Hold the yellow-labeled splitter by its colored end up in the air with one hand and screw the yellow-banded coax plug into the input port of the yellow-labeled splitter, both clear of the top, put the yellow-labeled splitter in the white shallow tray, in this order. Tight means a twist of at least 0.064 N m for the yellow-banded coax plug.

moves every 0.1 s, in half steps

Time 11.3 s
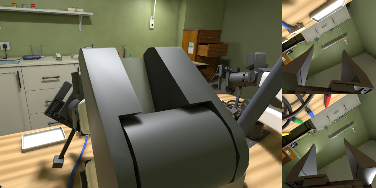C518 R574559454434527570425466443075 L440560381445525580428437470075

hold
L509502511498502493500
L520504529495504482500
L543506557492508466500
L567502588490512453493
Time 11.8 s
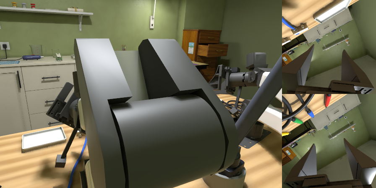C518 R574559454434527570425466443075 L443562383448530580425440474075

L588500605488510444500
L604508608486508439495
L614522599479504439500
L617534587475500440494
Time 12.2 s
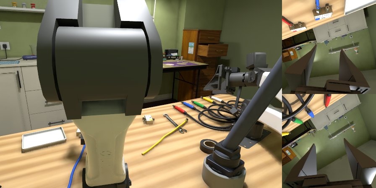C518 R574559454434527570425466443075 L456560401465544583410459485063

L623542574471498445500
L628544565468494448495
L636546555467494452500
L639548550465492458494
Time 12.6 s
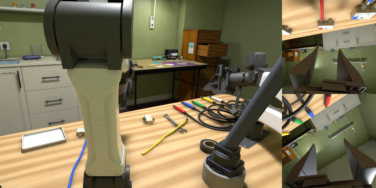C518 R574559454434527570425466443075 L475565415481561577402480492052

L639550539464490461500
L636554528464488468500
L627552517465486472500
L613546506467484477500
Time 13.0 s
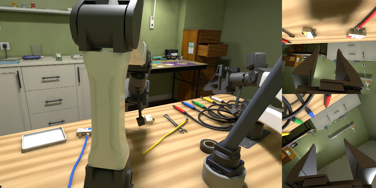C518 R574559454434527570425466443075 L496571422492573567400495494046

L590540499472486483500
L568530496478486489500
L544524495483488493500
hold
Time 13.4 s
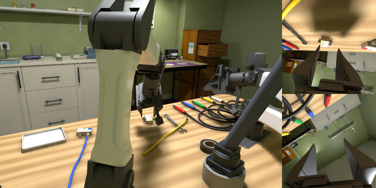C518 R574559454434527570425466443075 L508575423496581559400502491046

hold
hold
L501504503
L498510512496496501500
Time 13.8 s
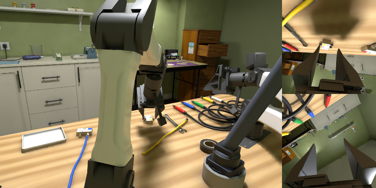C518 R574559454434527570425466443075 L509577422496582557401503489046

L497520522495494503500
L499534531492494504500
L499544535491494503500
L498548533491494503500
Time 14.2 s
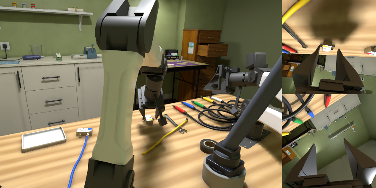C518 R574559454434527570425466443075 L510580425495583555401502488046

L494546532491494503500
L492540527492494504500
L490530524493494502500
L490520518
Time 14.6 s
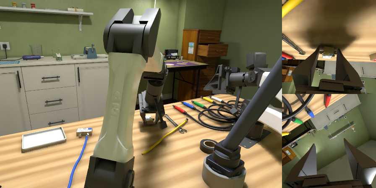C518 R574559454434527570425466443075 L510586429493586551401500487046

L492512512
hold
hold
L488512511497494501500
L484512512
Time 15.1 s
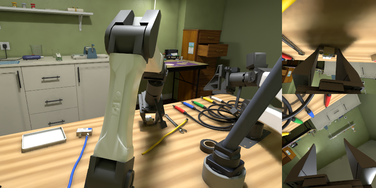C518 R574559454434527570425466443075 L510586430493586551401500487046

L483514514
L483516515499494502460
L483516515499494502460
L483516515499494502460
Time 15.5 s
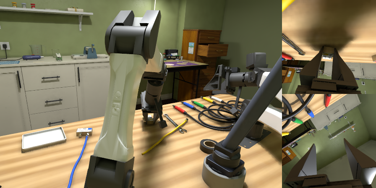C518 R574559454434527570425466443075 L510586430494586550401501487027

L482514511499494504472
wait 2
R501494503 L486510506499494504500
R500468513506500495500 L485484502506494502500
R499434525509498490500 L485450502513494498500
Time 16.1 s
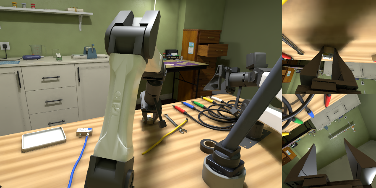C518 R574559454434527570425466443075 L510586431494586551401501486027

R489404534509490478500 L490402512529492486500
R477386539509480463496 L493360529544488472500
R468410530507466445500 L490372560549476450500
R463452511501458429489 L484412589547466431500
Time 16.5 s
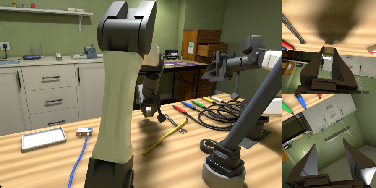C518 R569544457430533563429474434071 L508575431497580559402509483027

R469496490499452418500 L471460600539462416500
R479524474498448411494 L458494594529462407500
R490534465502446408500 L450492587529466400500
R497536463507442410493 L442476585533470395500
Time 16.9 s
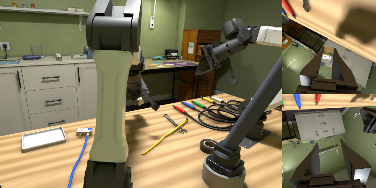C518 R560541456430557543445496416058 L499570444510568573417546469027

R501538463511440411500 L429452574538476392500
R505536464516436415493 L412432560542480392500
R506538468519434418500 L395420534544488392500
R507544471523430421494 L384416503544496394500
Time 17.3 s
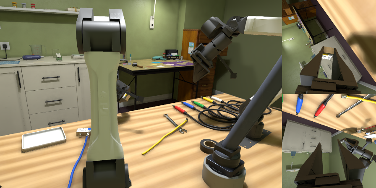C518 R556546449445579525477515404044 L484566453524547585452582468027

R511556472525428422500 L381416467542506400500
R511568472524424424493 L382420434538516407500
R501570477529424429500 L393426406534524418500
R486572483532422437496 L406434385528532431500
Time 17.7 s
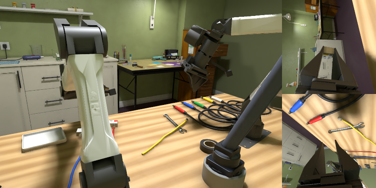C518 R554555444466592517519525405031 L461558447534520592493598481027

R482580484534420439500 L426448376521534446500
R478584483535420442500 L446462378515536459500
R474584483536420444500 L468476396510532469500
R469580484535422450500 L485488416507528479500
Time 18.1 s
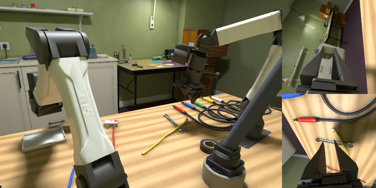C518 R551567438487597520560524423027 L448552432545503589514599490027

R472568489532432458500 L500496441
R476554497527444469500
R482532505521462481500
R487516508 L508506488
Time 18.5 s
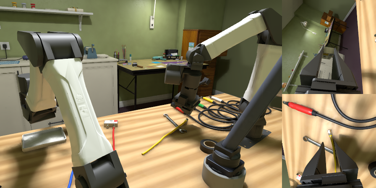C518 R548576435498596528583517447027 L447550426551499586517598490027

hold
hold
R487510507506494494500
R482518505503496490500
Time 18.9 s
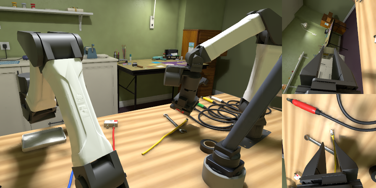C518 R547576436498595530585518450027 L447550426552499585517598491027

R480530504503496484500
R477534505502496482500 L501512496497502497500
R480536510502498482500
R487538515502500482500
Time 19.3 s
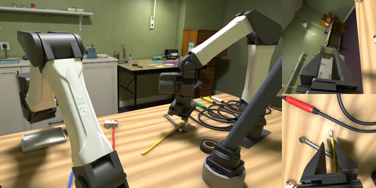C518 R546582436507595530587509451027 L447550425553499585517598491027

R492534518503502484500
R493526517502502488500
R491514516
R488506513 L501512496
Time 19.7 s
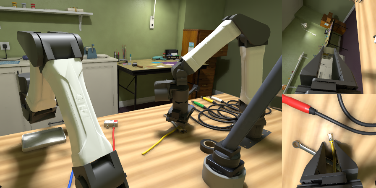C518 R547587437516594530586501449027 L447550425553499585517598491027

hold
hold
R493474510
R499448510502500501500
R505434504504500499500
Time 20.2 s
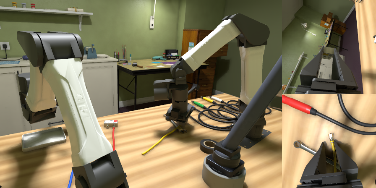C518 R547585438517594529586501449027 L447550425553499585517598491027

R510430495504498499500
R513444493
hold
R511478497
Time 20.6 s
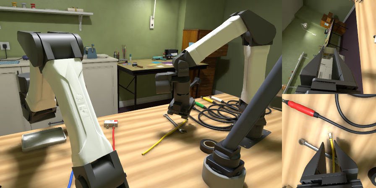C518 R548579437517594530587500450027 L447550425553499585517598491027

hold
R499488502
R501502504503498503500
R505518506
R512536508502496501500
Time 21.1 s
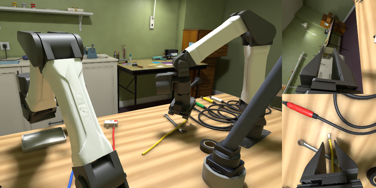C518 R549579437518594530587499450027 L447550425553499585517598491027

R518548508503496499500
R514546509503496499500
R505536510
R499526510
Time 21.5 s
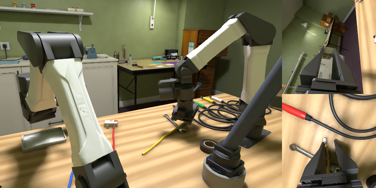C518 R552585437519594530587498451027 L447550425553499585517598491027

hold
R499512510503498499500
R500508508
hold
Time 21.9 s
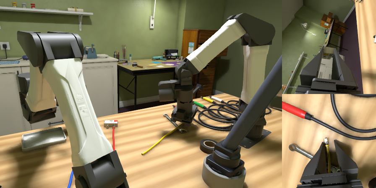C518 R551586437517594530587499451027 L447550425553499585517598491027

R500506508
R488500511504500501500
R474494515503500505500
R468488515503500509500
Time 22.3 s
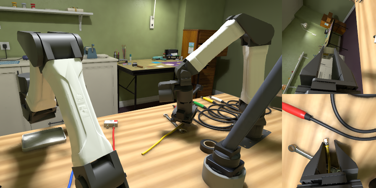C518 R552586437518594530587499451027 L447550425553499585517598491027

R466480515504500514473
R474482511
hold
hold
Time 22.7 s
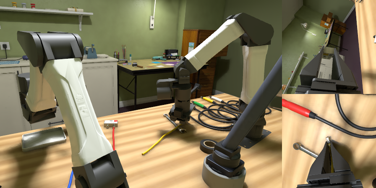C518 R549585438515594530587502450008 L447550425553499585517598491027

L501512496
hold
R487484508504498508500
R490470505504498514500
R491450501505496525500
R490412499506496546500
R492380498507496563500
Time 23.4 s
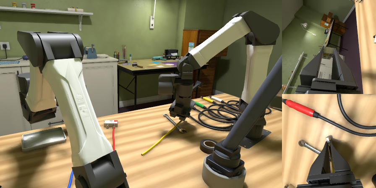C518 R547581438506595531586510451008 L447550425553499585517598491027

R500362492506498575500
R504356487500500580500
R508356482491502577500
R501362475477506568500
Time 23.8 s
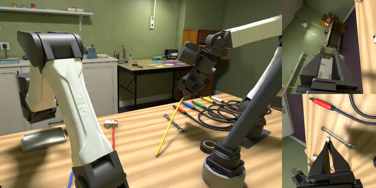C518 R546558437466588533574547452008 L447550425553499585517598491027

R469384465459506552500
R425400458440504538500
R385422453426502527500
R364446451417500518500
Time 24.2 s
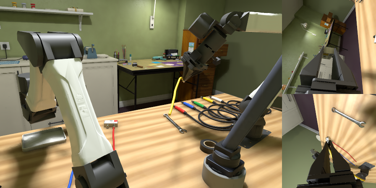C518 R539540435445582519560553440008 L447550425553499585517598491027

R356466453410498512500
R354470456407496510500
R355470469404496512500
R357468480401496515500
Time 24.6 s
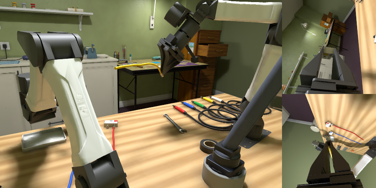C518 R517535433440580489556531424008 L447550425553499585517598490027

R363470495399496514500
R372472508398494516500 L505510497499502497500
R388476515405492516500 L527496508500510500500
R412480519412492514500 L557480520503518503500
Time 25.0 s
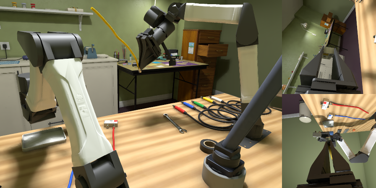C518 R496532438434563460555503416008 L448550426553499585517598490027

R440482511425492512500 L602476530503530505500
R461482503440492511500 L644472537503542505500
R482482492 L669470534505548506500
L671466524505548506500
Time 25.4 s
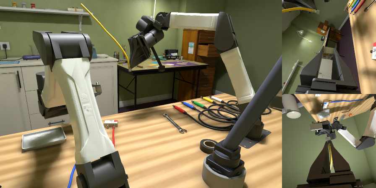C518 R488532442432547443556483419008 L465550430566500575516598486027

L656466511506544506500
R497486489487496502500 L633468504506538506500
L599470498506528506500
L570472497509520505500
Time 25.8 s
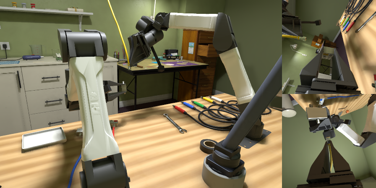C518 R487530441432542440558481421008 L487549432580500560513598482027

L539472497509512505500
hold
hold
hold
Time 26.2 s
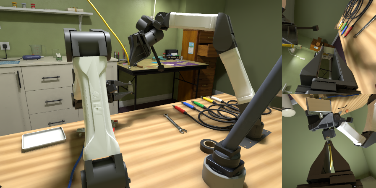C518 R487529441432542440558480421008 L491549432582501557512598482027

hold
hold
hold
hold
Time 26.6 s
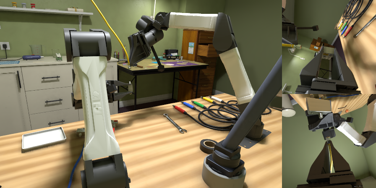C518 R487529441432542440558480421008 L491549432582501557512598482027

hold
hold
hold
hold
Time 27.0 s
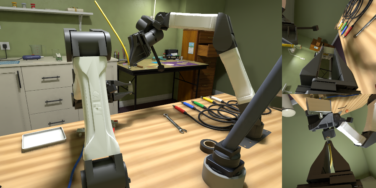C518 R487529441432542440558480421008 L491549432582501557512598482027

hold
hold
hold
hold
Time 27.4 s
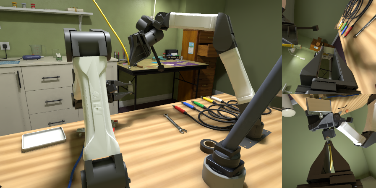C518 R487529441432542440558480421008 L491549432582501557512598482027

hold
hold
hold
hold
